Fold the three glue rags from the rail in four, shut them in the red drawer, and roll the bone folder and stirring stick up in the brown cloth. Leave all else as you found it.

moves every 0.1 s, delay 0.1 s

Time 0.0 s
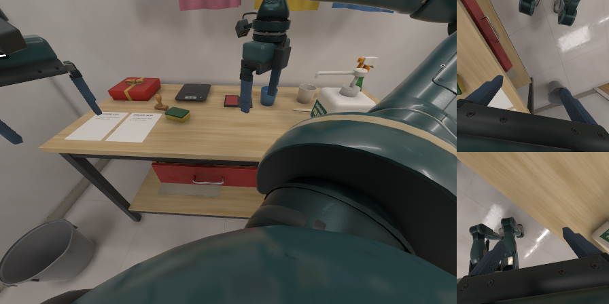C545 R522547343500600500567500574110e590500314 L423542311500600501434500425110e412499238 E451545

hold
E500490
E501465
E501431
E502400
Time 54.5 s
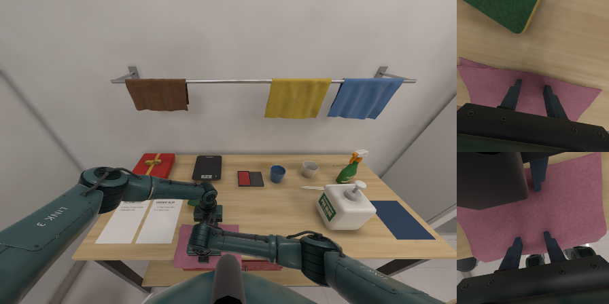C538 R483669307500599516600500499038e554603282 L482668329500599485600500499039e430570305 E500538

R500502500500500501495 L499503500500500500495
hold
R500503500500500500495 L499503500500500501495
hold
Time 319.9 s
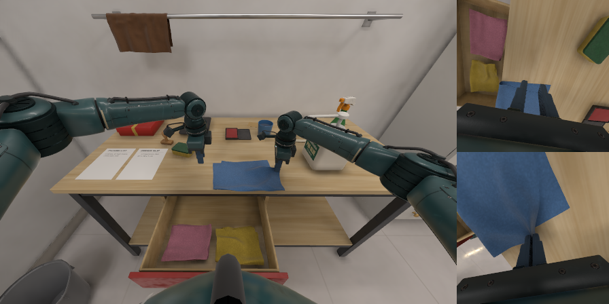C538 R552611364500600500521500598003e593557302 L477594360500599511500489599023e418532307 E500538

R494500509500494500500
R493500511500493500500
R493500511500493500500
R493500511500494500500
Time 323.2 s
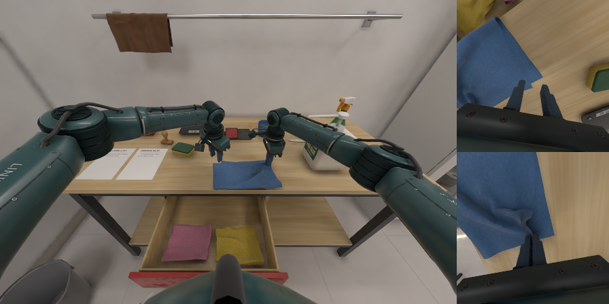C538 R546613374500600500497500600003e580556307 L491603372501598520423488562031e437538311 E500538

R500500500 L515506512501484495500
L515505512501483495500
R501499500 L515505511501483496500
L512506510501483496500
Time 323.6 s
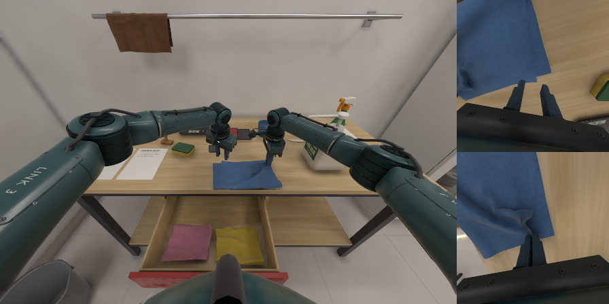C538 R546613373500600500497500600003e581556307 L497605377503598521409493541031e445542312 E500538

L511506508501484495500
L507507506501484495500
L505507504501486496500e507501499
L502508502501491498500
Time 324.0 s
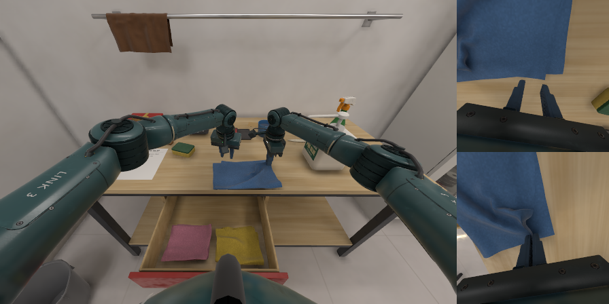C538 R546612373500600500497500600003e581556307 L501608380504597523402499519031e451544311 E500538

L501509501
L500512500
L500512500
L500510500
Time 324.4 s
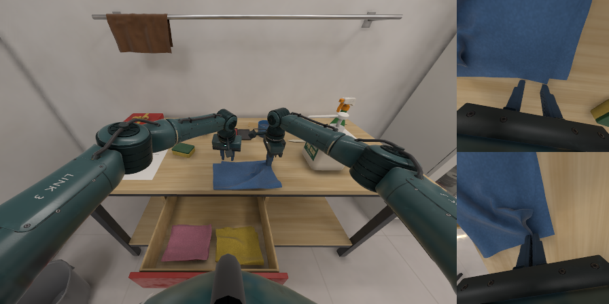C538 R546613373500600500497500600003e581556307 L501612381504597524401500514031e452546311 E500538

L500507500
L500504500
hold
hold
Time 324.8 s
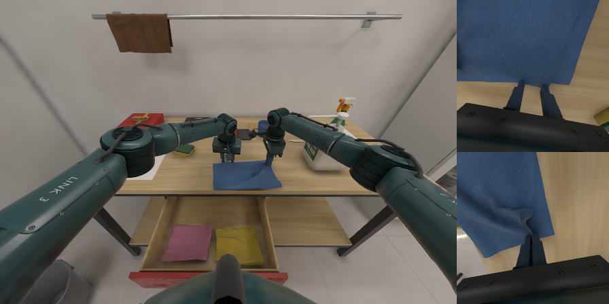C538 R546613373500600500497500600003e581556307 L502615381504597524401500514031e452548311 E500538

hold
L500501500
hold
L500502500
hold
L500502500
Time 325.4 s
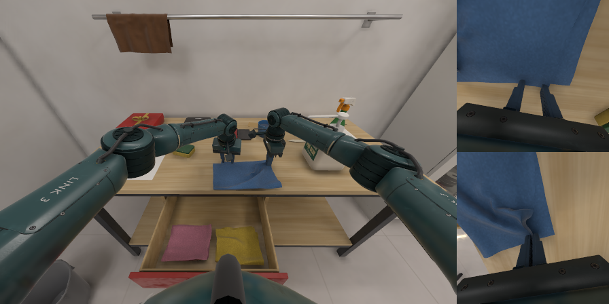C538 R546613373500600500497500600003e581556307 L502615381504597524401500514031e452548311 E500538

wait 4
L500502500500500500495
hold
L499502500500500500495
L499502500500500500495
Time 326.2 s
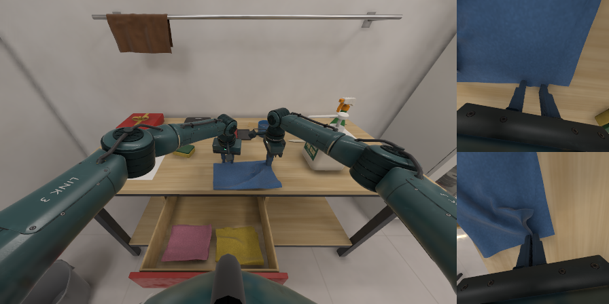C538 R546613373500600500497500600003e581556307 L502615381504597524401501514023e452548311 E500538

L499501500500500500495
L500502500500500500495
L500502501500500500495
L500501500500500500495
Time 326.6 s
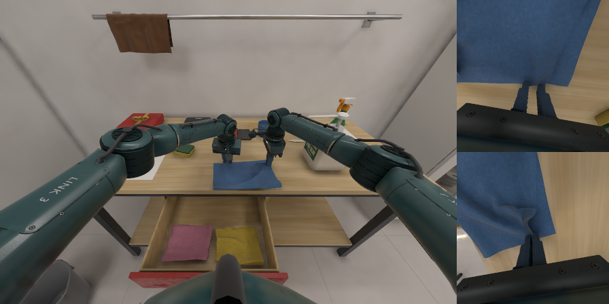C538 R546613373500600500497500600003e581556307 L501615381504597524401501514014e452548311 E500538

L500501500499500500496
L500502500500500500497
L500502500500500500497
L500501500
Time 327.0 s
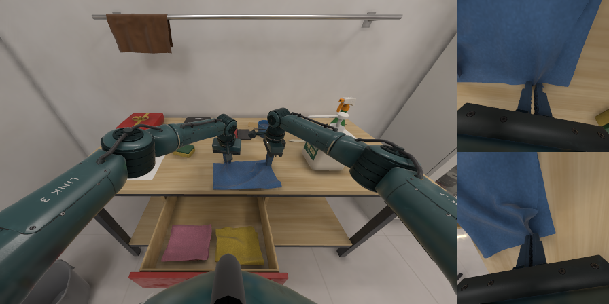C538 R546613373500600500497500600003e581556307 L501615381504597524401501514004e452548311 E500538

L500501500500500500497
L500502500
hold
L500501500
hold
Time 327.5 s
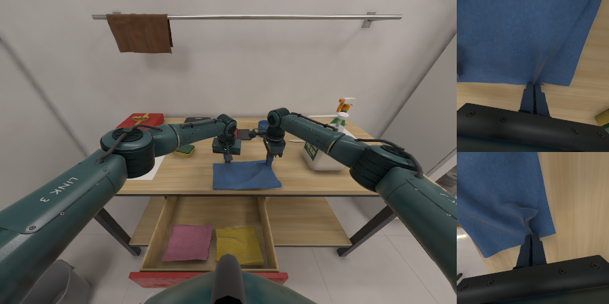C538 R546613373500600500497500600003e581556307 L501615381504597524401501514002e452548311 E500538

L500502500500500500505
hold
L500501500
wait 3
L500502500
hold
hold
R499499500 L500500500
R499497500 L500497499
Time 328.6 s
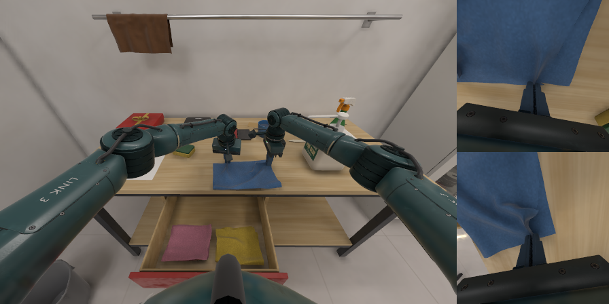C538 R546613373500600500497500600003e581556307 L501615381504597524401501514002e452548311 E500538

R500495501 L499493499
R500494500 L499490498
R500495500500499500500 L498490498
R500495500 L498492498499500501500
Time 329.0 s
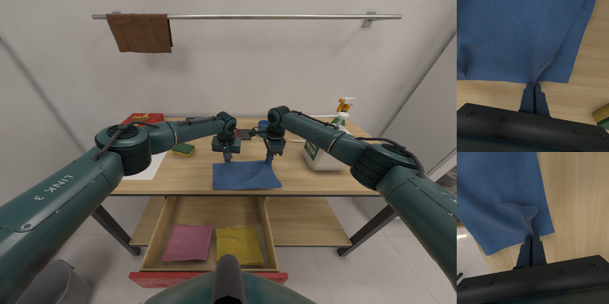C538 R546611373500600500496500600003e581555307 L501612380504597524401501514002e450546311 E500538

R501496500 L497493499
R500497500 L498494498
R500498500 L496496498500499500500
L496498498500498500500
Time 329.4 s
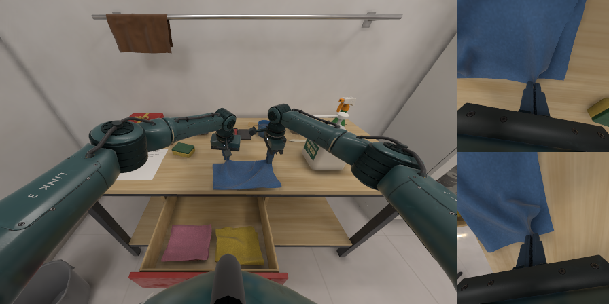C538 R546609373500600500496500600003e581554307 L500610379503597523401500513002e448544312 E500538

L494500498500496500500
L492500498500494500500
L490500498500492500500
R501500500 L491500498500492500500
